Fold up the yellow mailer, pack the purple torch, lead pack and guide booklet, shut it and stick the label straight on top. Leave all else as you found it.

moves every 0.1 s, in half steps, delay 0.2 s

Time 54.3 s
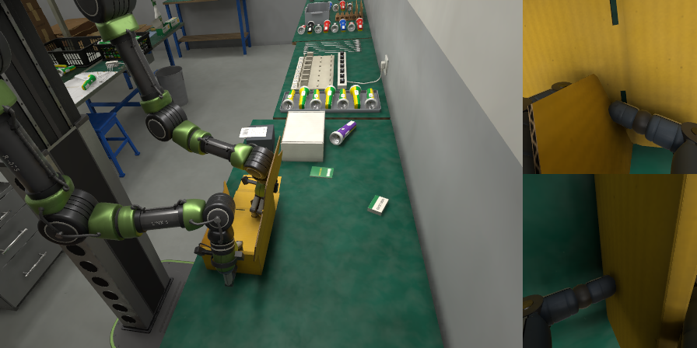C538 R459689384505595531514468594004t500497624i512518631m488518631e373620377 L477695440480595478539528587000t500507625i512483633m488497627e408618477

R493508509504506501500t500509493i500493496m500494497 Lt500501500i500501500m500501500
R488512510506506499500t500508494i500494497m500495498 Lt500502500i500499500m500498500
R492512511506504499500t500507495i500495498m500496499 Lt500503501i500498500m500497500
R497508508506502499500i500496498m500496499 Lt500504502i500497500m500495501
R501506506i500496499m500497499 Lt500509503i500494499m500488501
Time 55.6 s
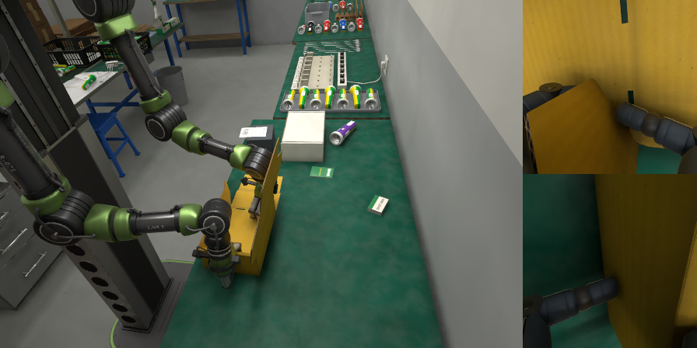C538 R457691384508593535517464592004t500498621i512520631m488519631e372620377 L477695439480595478541529587019t500514624i512475630m488481630e408618477

R497542506i500495498 Lt500507506i500504501
Lt500505505i500500501
R497540506506498503500 Lt500508506i500502501
Lt500510506
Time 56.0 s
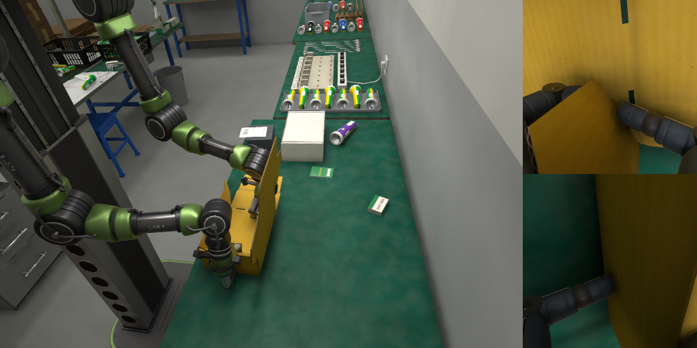C538 R458693384509593534517465592005t500496624i512519630m488518630e372620377 L477695439480596479541528587017t500514624i512478630m488481630e408618476

Lt500512507i500503500
Lt500514508
Lt500515509
Lt500517509
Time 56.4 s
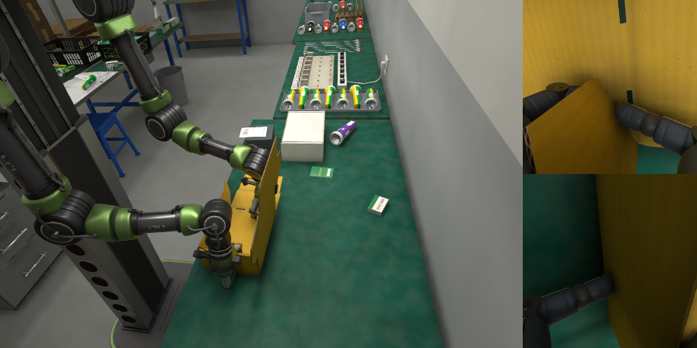C538 R458693385508593534517465592005t500496624i512519629m488518629e372620377 L477695439480596479541528587015t500513624i512481631m488481630e408618476

R497536508t500502500i500496499m500497499 Lt500519510
R495530509506502503500t500501500i500499500m500499500 Lt500520510
R492522511506504503500t500499500i500501500m500501500 Lt500522511
R492514511t500498500i500502500m500502500 Lt500524511
R493504509t500497501i500503500m500504500 Lt500525512i500499500
R493496507t500496501i500504500m500504500 Lt500527512
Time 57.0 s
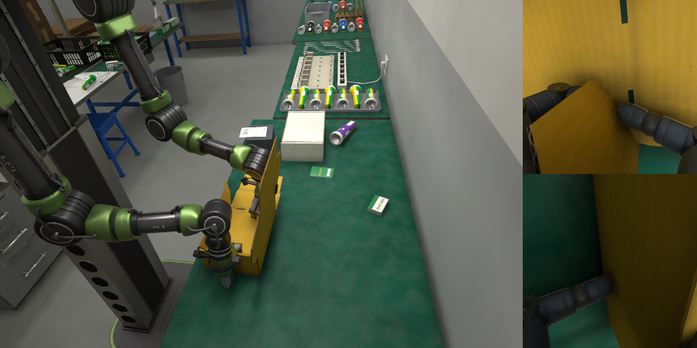C538 R458693385509593535518464591008t500494624i512520630m488519630e372620377 L477695439480596479541528587016t500514625i512481631m488481630e408618476

R495486507t500479504i500513503m500513502 Lt500528512
R497470506498500502500t500474503i500516505m500516503 Lt500528511
R501456504496500501500t500480503i500510503m500510502 Lt500529511
R503442505494500501500t500493502i500501498m500501499 Lt500529510
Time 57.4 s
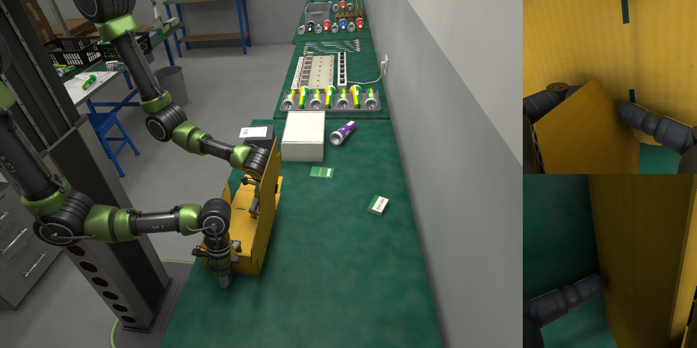C538 R456692386508593537519463591029t500482627i512529631m488528631e371620377 L477695439480596479541528587017t500515626i512480631m488481630e408618476

R503432505494500501500i500494497m500495498 Lt500530510
R503426505 Lt500531510
R503426505495500503500
R503430505493500503500 Lt500531509
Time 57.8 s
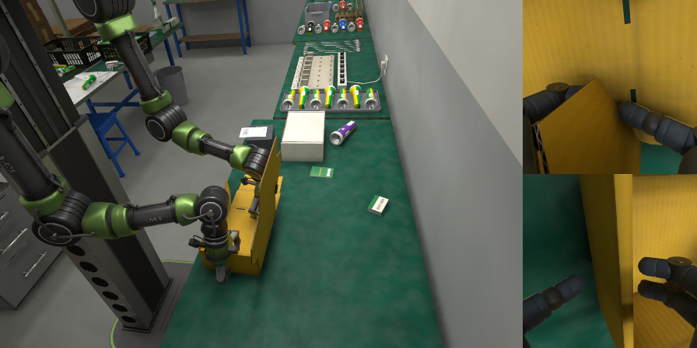C538 R456682386508594534519466592045t500469629i512532631m488531631e370620377 L477695439480596479541527587019t500516626i512480631m488481630e408618476

R505434507494498501500 Lt500531509
R512448526496488499500 Lt500532509
R521464552501478496500
R529488581505470495500
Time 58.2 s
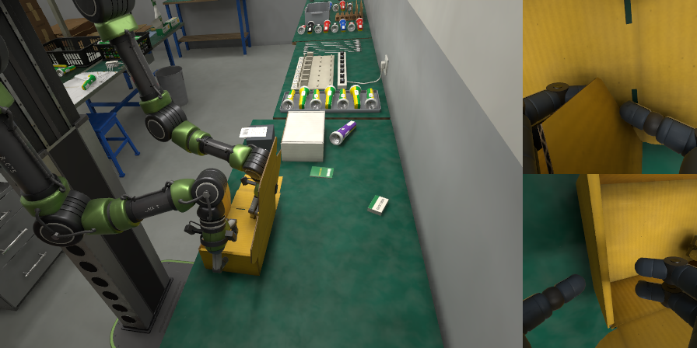C538 R457670386507595531519469593043t500470630i512530631m488530630e371620377 L477694438480596480541527587020t500517627i512480631m488481630e408618476

R534508602509466491500
R534532614516470488500
R532554614522480489500
R525574593527502492500
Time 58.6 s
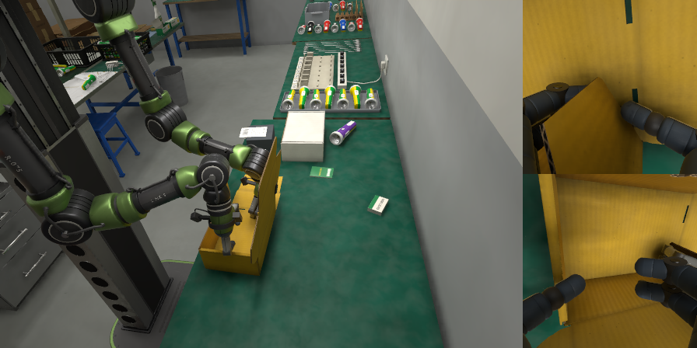C538 R461668399505594534503466594043t500470630i512530631m488530630e375620378 L477694438480596480541527587021t500518627i512480631m488481630e408618476

R519588565527522498500
R512588532522534503500
R507582507513536506500
R505566497505528507500
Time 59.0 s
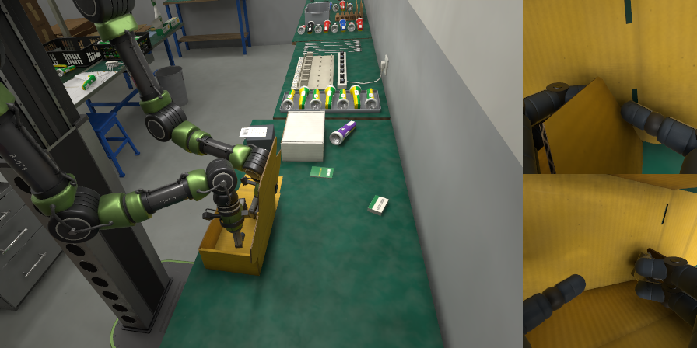C538 R464679413509588546502453588043t500470630i512530631m488530630e378620379 L477694438480596480541527587021t500518627i512480631m488481630e408618476

R503552496501516504500 L501524510
R502542498 L501518510
R502536500 L501510510
R502526500 L499504510
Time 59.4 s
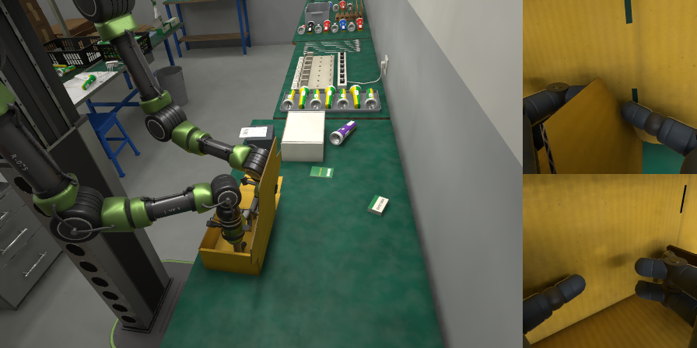C538 R465690413513587548516450585043t500470630i512530631m488530630e379620379 L477694438480596480541527587021t500518627i512480631m488481630e408618476

L499502510
R501512504 L497504510t500519506
Rt500494504 Lt500517505
Rt500492504 Lt500515505
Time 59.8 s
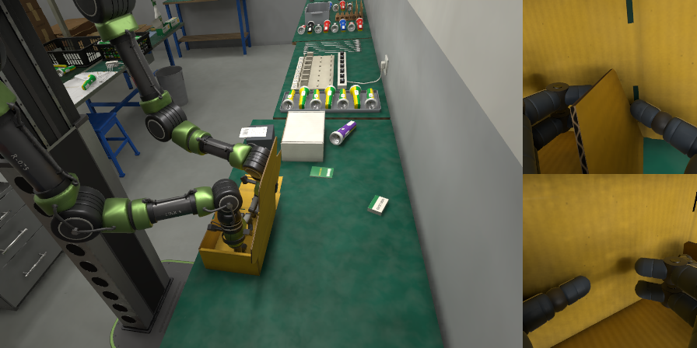C538 R465693412513587548517451585038t500475626i512530631m488530630e379620379 L477693438479596480541527587030t500527631i512480631m488481630e408618476

Rt500491505 Lt500513504
Rt500490505 Lt500511504
Rt500489506 Lt500510504
Rt500488506 Lt500509504
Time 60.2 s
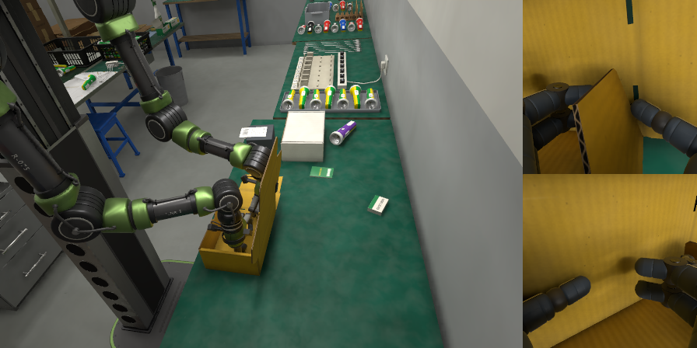C538 R465693412513587547517451586038t500474627i512530631m488530630e379620379 L477693438479596479541528587030t500527632i512480631m488481630e408618476

Rt500488506 L497506510498498498500t500520501i500490500m500489501
Rt500487506 L497500508495498489500t500532506i500482508m500481509
Rt500486506 L497490508495498479500t500543512i500481515m500480515
Rt500486506 L499480508494500475500t500536512
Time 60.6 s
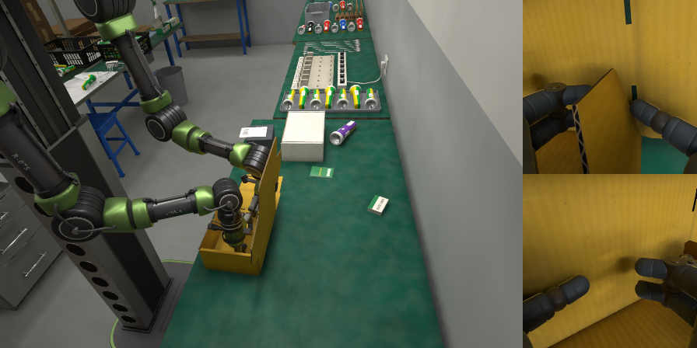C538 R465692413513587547517451586039t500473628i512530631m488530630e379620379 L477692438480596479541528587036t500528631i512475631m488476631e408618477

Rt500485506 L501468510494500473500t500530508i500494507
Rt500485506 L503456510492500475500i500496503m500496503
Rt500484506 L503434507491500478500t500512499i500497501
L502412500492500483500t500490500m500498501
